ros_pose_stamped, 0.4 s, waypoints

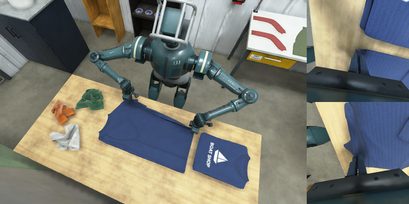R 282 -237 873, -1 1 -100, 100 0 -1, 4. L 349 296 841, 0 -1 -100, 100 -1 0, 5. Base. Camera 765 163 1936, -43 -18 -88, -34 94 -3
right_pose: {position: {x: 0.2824, y: -0.2366, z: 0.8727}, orientation: {x: -0.708, y: -0.706, z: 0.001, w: 0.006}}
right_gripper: {position: 0.0042}
left_pose: {position: {x: 0.3493, y: 0.2958, z: 0.8411}, orientation: {x: 0.710, y: 0.704, z: -0.004, w: 0.001}}
left_gripper: {position: 0.0046}
base: {forward: 0.0000, left: 0.0000, turn_left: 0.000}

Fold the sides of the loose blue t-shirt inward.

right_pose: {position: {x: 0.3123, y: -0.2378, z: 0.8981}, orientation: {x: -0.708, y: -0.706, z: 0.015, w: 0.013}}
right_gripper: {position: 0.0065}
left_pose: {position: {x: 0.3595, y: 0.2969, z: 0.8505}, orientation: {x: 0.710, y: 0.704, z: -0.015, w: -0.010}}
left_gripper: {position: 0.0066}
base: {forward: -0.0002, left: 0.0001, turn_left: 0.000}
